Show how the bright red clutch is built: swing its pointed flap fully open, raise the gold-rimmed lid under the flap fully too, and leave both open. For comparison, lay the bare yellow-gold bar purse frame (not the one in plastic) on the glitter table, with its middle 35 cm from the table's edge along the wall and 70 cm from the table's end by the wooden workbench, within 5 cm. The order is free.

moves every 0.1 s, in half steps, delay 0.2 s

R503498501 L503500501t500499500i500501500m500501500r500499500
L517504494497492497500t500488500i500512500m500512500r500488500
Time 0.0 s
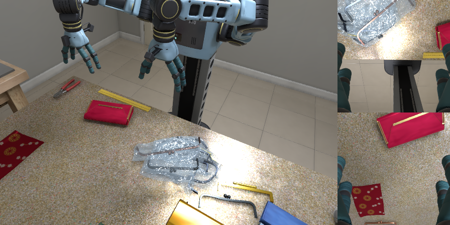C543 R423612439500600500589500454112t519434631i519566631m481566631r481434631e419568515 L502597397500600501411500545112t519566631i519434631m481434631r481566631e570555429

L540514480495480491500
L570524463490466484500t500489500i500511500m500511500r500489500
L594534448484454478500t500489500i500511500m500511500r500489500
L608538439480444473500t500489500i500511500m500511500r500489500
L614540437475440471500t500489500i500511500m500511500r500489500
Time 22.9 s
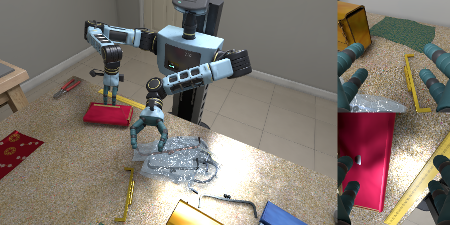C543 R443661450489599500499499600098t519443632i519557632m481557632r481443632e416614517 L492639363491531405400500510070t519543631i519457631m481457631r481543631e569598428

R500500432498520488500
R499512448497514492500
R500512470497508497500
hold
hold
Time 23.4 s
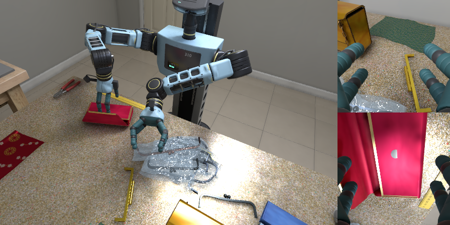C543 R443660436500600501516499599100t519442631i519558631m481558631r481442631e420614508 L492639363491531405400500510070t519543631i519457631m481457631r481543631e569598428

R501500502
hold
hold
hold
hold
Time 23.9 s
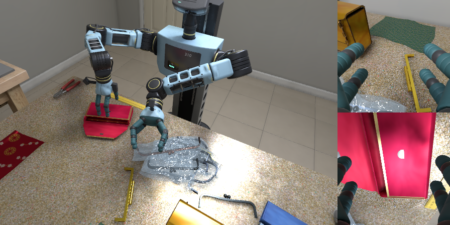C543 R443661435500600500516500599100t519442631i519558631m481558631r481442631e420614508 L492639363491531405400500510070t519543631i519457631m481457631r481543631e569598428

hold
Rt500518500i500507499m500507499r500511501
Rt500535501i500514496m500513496r500520503
Rt500533500i500519492m500519492r500520502
Rt500523499i500518491m500518491r500520501
Ri500515492m500514493r500520499
Rm500509495r500519498
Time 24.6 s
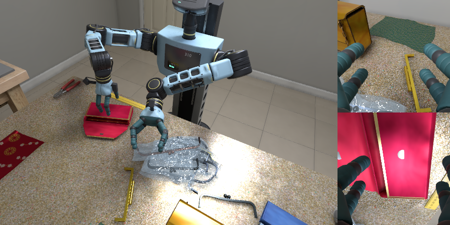C543 R443661435500600500516500599082t519473632i519571627m481571627r481459633e420614508 L492639363491531405400500510070t519543631i519457631m481457631r481543631e569598428

Rt500502500i500507497m500507497r500514498
Ri500506497m500506497
Ri500506496m500505497
Ri500507495m500506496
Rm500506496
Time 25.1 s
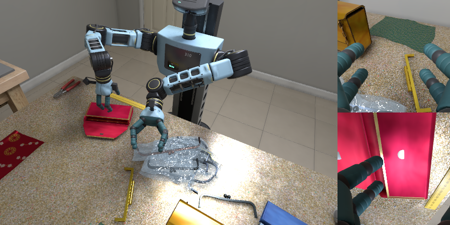C543 R443661435500600500516500599089t519480631i519586620m481585620r481479632e420614508 L492639363491531405400500510070t519543631i519457631m481457631r481543631e569598428

Rm500505496
hold
hold
hold
hold
R501510496510498499500
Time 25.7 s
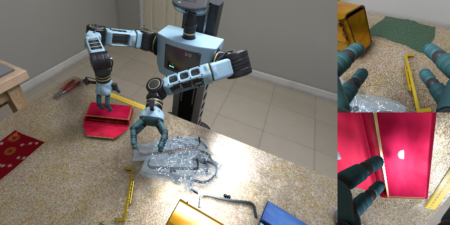C543 R443661435500600500516500599095t519480631i519592615m481591615r481480631e420614508 L492639363491531405400500510070t519543631i519457631m481457631r481543631e569598428

R498520488522494496500
R498530484528492496500
R496530482531492498500
R497532484531492498500
R497532486529494498500
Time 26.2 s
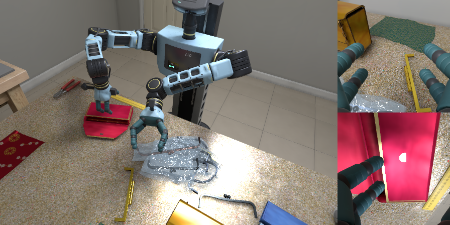C543 R442665433502599516512484598095t519480631i519592615m481591615r481480631e425616499 L492639363491531405400500510070t519543631i519457631m481457631r481543631e569598428

R500536494518496498500
R501540502
R501536510
R501528515
R503520514
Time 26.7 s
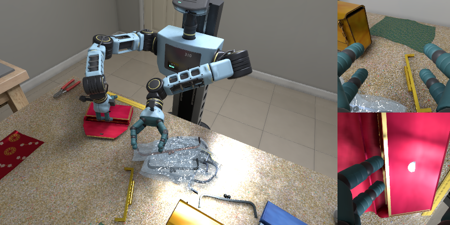C543 R442674432503596529509470595095t519480631i519592615m481591615r481480631e430621492 L492639363491531405400500510070t519543631i519457631m481457631r481543631e569598428

R503514514501500502500
R504510511500506506500
R506508511502512512500
R507504508503516520500
R509502507505516528500t500500501r500502500
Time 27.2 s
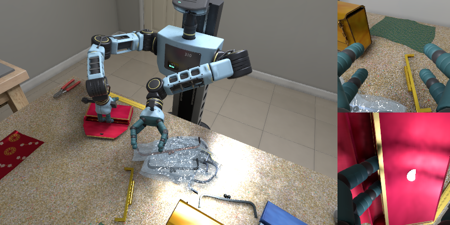C543 R442677434501596529513471595095t519480631i519592615m481591615r481480631e429621494 L492639363491531405400500510070t519543631i519457631m481457631r481543631e569598428

R510500505507514533500r500502500
R510500505509512537500r500502500e536480470
R512498504509512539500t500504499r500501501e546472467
R510498503509510537500t500505498r500499502e546474469
R503492503505504520500e526486483
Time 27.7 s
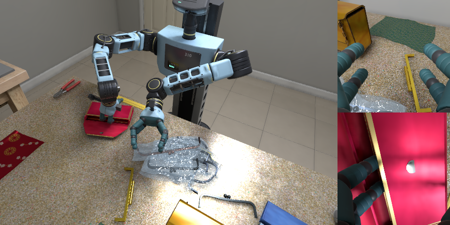C543 R444676434481592534530472591097t519478632i519592615m481591615r481483630e434617489 L492639363491531405400500510070t519543631i519457631m481457631r481543631e569598428

R497484503499496498500
R493472505495490480500t500501500r500494501
R493462505495486472500r500493500
R494454508495484468500t500499500r500497499
R495448510495484468500r500500499 L501498502
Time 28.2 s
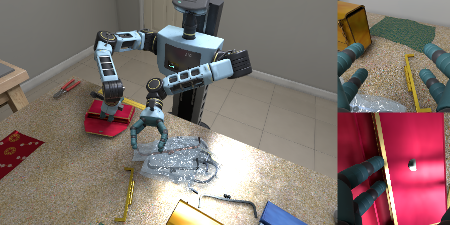C543 R443672435481592534527472592095t519481631i519592615m481591615r481480632e434614490 L492639363491531405400500510070t519543631i519457631m481457631r481543631e569598428

R495446517496484470500
R497446520496488472500e480482528
R499448528498492477500r500501500e483476531
R502452535498496484500e484472533
R504460543e485470537
